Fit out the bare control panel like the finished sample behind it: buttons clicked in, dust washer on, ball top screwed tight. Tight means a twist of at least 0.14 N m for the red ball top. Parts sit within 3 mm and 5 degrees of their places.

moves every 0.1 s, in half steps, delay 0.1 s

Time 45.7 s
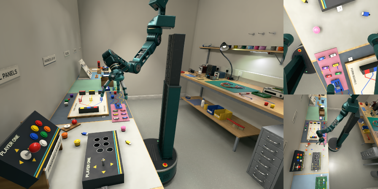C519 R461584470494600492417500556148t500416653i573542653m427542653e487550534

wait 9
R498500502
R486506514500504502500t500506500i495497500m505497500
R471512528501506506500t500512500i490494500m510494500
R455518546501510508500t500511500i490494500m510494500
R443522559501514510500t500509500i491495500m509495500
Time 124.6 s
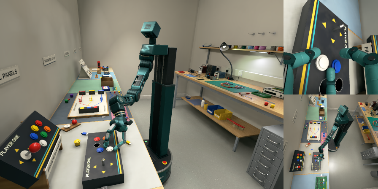C519 R464624398469554421408461510044t500468652i525514652m473515652e488597507

R500482500502500500500t500504500
R498476498504500500500t500504500i496498500m504498500
R500482500506500499500t500505500i495497500m504498500
R500494502508500499500i495497500m504498500
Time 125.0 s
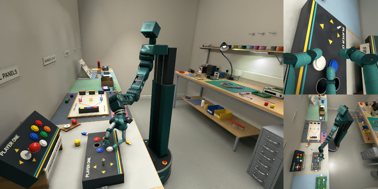C519 R464621398469555422408461509037t500472652i522513653m477513652e488595506

R500498500510498499500t500504500i495497500m504498500
R500500500510498499500t500505500i495497500m504498500
R500504500510498497500i495497500m504498500
R502506502510498497500t500505500i495497500m504498500
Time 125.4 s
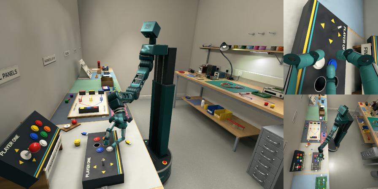C519 R464620399470560426408461506025t500478652i517510653m481511652e487591503

R500508502508500499500t500505500i495497500m504498500
R500512502506500499500t500505500i495497499m504498500
R502514502t500505500i495497499m504497500
R500518502502500500500t500505500i495497500m504497500
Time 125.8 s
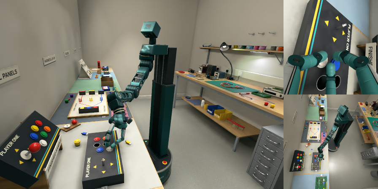C519 R464623399472565429407463503013t500484652i511506653m485509653e487588502

R500524502t500505500m504497500
R500532502t500504500i496498500m504498500
R500544502t500504501m504498501
R500550504t500503501i497498499m503498501
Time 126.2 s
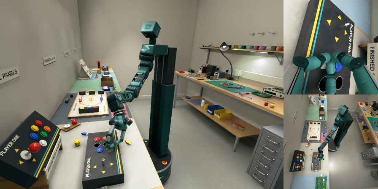C519 R464625399471564429408462503001t500492652i507504653m492505652e487588502

Rt500503501m503498501
Rt500502499i494497497m503498498
Rt500507497i489493494m508495495
Rt500511494i484491490m513492491
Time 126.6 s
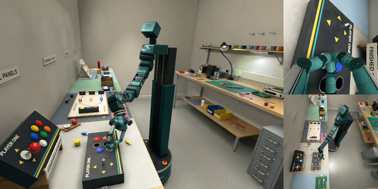C519 R464625399471562427408462504000t500493653i507504654m493504653e487589502

R500534502t500506496i488493492m510494494
R500506502t500489500i506503498m494504499
R498484504t500472501i525514500m476514501
R497468508t500467501i531518500m470517501
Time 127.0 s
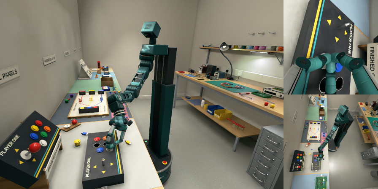C519 R464625399471564429407462503000t500493651i507504653m493504651e487588502

R485458526500504500500t500469500
R466460548500512502500t500485499
R448470567500520502500t500495500
R439478576498522502500t500501500m498501500
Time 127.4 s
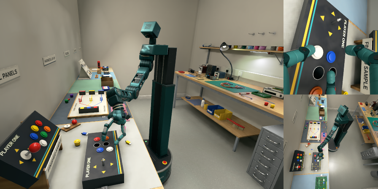C519 R460617404469565431408462506067t500456652i536521653m465520653e485592504

R435484582498522502500
R434488585500524502500
R436490584500524502500
R436492584498524504500
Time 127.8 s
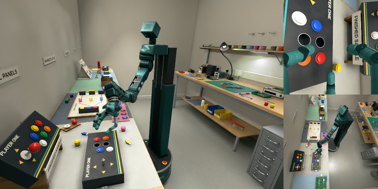C519 R446613422456564437411461522070t500457652i538522653m463521653e482602513

R434494585498524504500
R434496585500522502500
R434496585500522502500
R434498585498524502500
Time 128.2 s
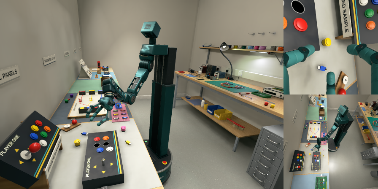C519 R431612441445563445417460537070t500457652i538522653m463521653e478609522

R433498583498524504500
R433498583500524504500
R436500584500524502500
R436500584498522502500
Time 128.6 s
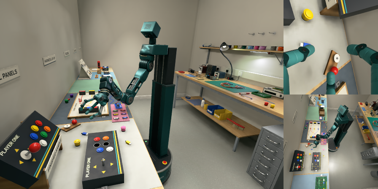C519 R416611460435561455425458552070t500457652i538522653m463521653e474613531

R433502583498522504500
R433502583500524504500
R434502585500524502500
R434504585500524502500
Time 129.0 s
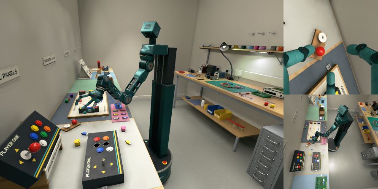C519 R402611479427559466436457564070t500457652i538522653m463521653e470616539

R434504585498524502500
R435504582498522504500
R435504582500522504500
R434506585500524502500
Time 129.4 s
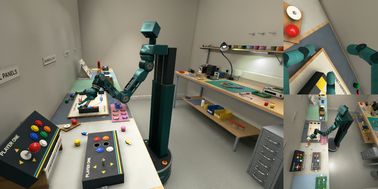C519 R387612498421557479449457575070t500457652i538522653m463521653e465616547

R432504585498524502500
R433506583498524504500
R433508583500524504500
R434508585500522502500
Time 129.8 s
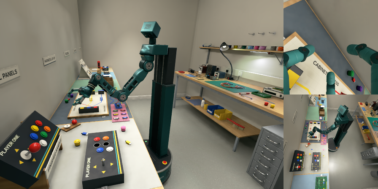C519 R372613517417556493464457583070t500457652i538522653m463521653e461615554

R434508585498522502500
R433510583498524504500
R433510583498524504500
R435512582500522504500
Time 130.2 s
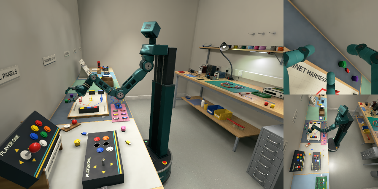C519 R357615535416554507480457588070t500457652i538522653m463521653e456612560

R435516582500522502500
R435518582498522502500
R437520578498522504500
R444522569498520504500
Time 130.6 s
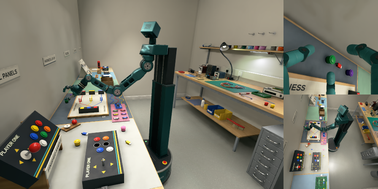C519 R343619554418553521496457590070t500457652i538522653m463521653e449607566

R456526554500516502500
R472526536500512502500
R486520518500508502500
R495510507
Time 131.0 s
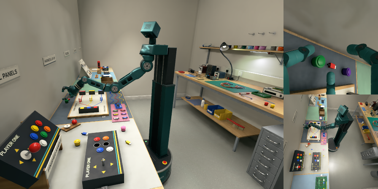C519 R333624567420552532508458590070t500457652i538522653m463521653e445602569

hold
hold
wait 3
R500500498
hold
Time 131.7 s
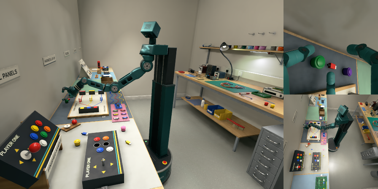C519 R332625568421551533510457590070t500457652i538522653m463521653e444601569

hold
hold
R493514509t500505500i495497500m505497500
R488528520500500498500t500511500i490494500m510494500
R490536519t500512500i489494500m510494500
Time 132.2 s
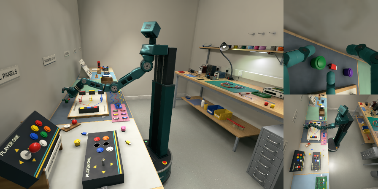C519 R331627569421551533509457590065t500459652i536521653m465520653e444601570

R495536511t500512500i489494500m511494500
R500524504t500501500i498499499m502499499
R500508500t500505499i493496498m507496498
Rt500504500i496498500m504498500
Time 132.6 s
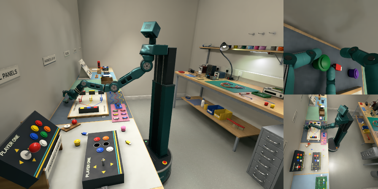C519 R330633571421552533509457590042t500470652i526515652m475514652e443600571

R500500500m503498501
Rt500500499i500500501m501500500
Rt500503498i495497497m507496496
Rt500508497i490494495m512493494
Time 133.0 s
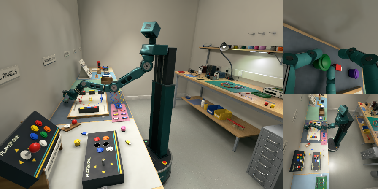C519 R330634571421552533509458590037t500472652i522513653m477513653e443600571

Rt500510496i489494494m512493494
R500496500500498500500t500511496i492495496
R502478498m512493495
R505458493500496500500i498499500
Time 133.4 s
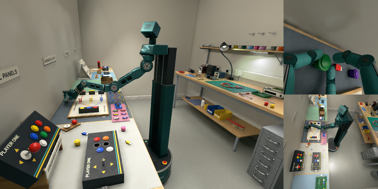C519 R330633571421552532508457590026t500473651i511506647m479512651e443600571

R518440480500490500500t500510497
R530432464500482500500
R544434444500478500500
R554440431500476500500
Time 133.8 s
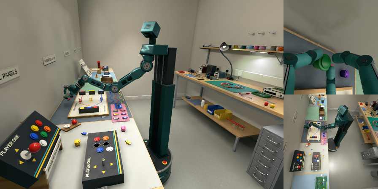C519 R335620565418552524500458591025t500473652i510506647m479512651e445602571

R561452424500476500500
R563460420500474500500
R565466420500474500500
R567470417500476500500
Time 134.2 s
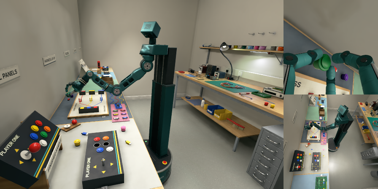C519 R348609548415552508483457589025t500473652i510506647m479512651e449607567

R566474415500476500500
R566478415500474500500
R564480416500474500500
R566484415500476498500
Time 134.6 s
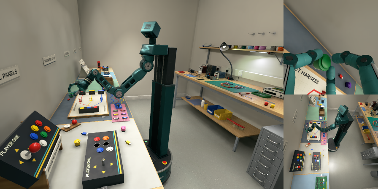C519 R363604530414551492467457584025t500473652i510506647m479512651e454611561

R566486415500476498500
R566486415500474500500
R566488415500474500500
R566490415500476500500
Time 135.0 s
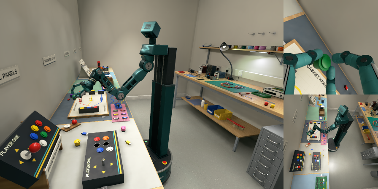C519 R378601510418551476452457576025t500473652i510506647m479512651e457612554

R566492415500476500500
R566494415500474500500
R564494416500474500500
R565496418500476500500
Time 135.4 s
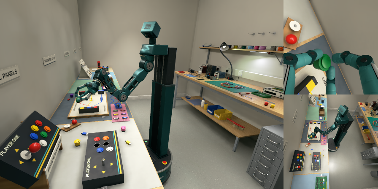C519 R393599491423551462438457566025t500473652i510506647m479512651e462613546

R566496415500476500500
R566498415500474498500
R566500415500474498500
R566502415500474500500
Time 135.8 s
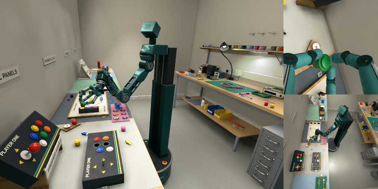C519 R407598472432552448427457553025t500473652i510506647m479512651e466612538

R566502415500474500500
R566504415500476500500
R566506415498476500500
R566508415498474500500
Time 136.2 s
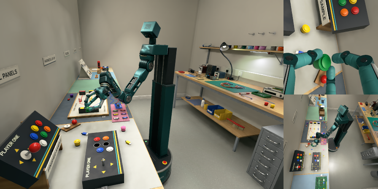C519 R422599453443552437418457539025t500473652i510506647m479512651e471611530

R566510415500474500500
R564512416500474500500
R564516416500474500500
R565520418500476500500
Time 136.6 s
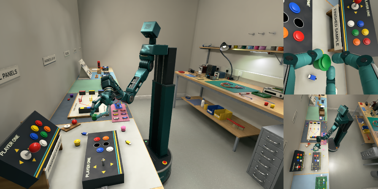C519 R437602434456552427413457522025t500473652i510506647m479512651e476608523

R563526418500476500500
R561532420500476500500
R554536431498476500500
R545542442498478498500
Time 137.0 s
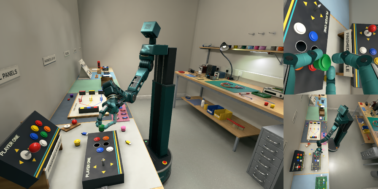C519 R451608416470552420410457506025t500473652i510506647m479512651e480603515

R528542462500484498500
R514536482500490500500
R505522495
R502508500500498500500
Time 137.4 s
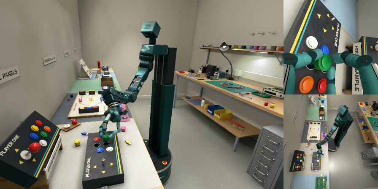C519 R457617409478552417410457497025t500473652i510506647m479512651e482600512

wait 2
Rt500511496m511493495
hold
R498498502
hold
R500500502
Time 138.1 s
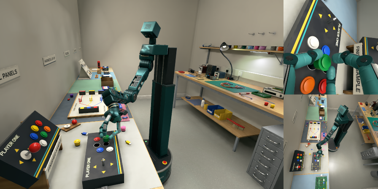C519 R457617409479552417410457496025t500474652i510506647m479512651e482601512

hold
hold
hold
R500510500
R500522500
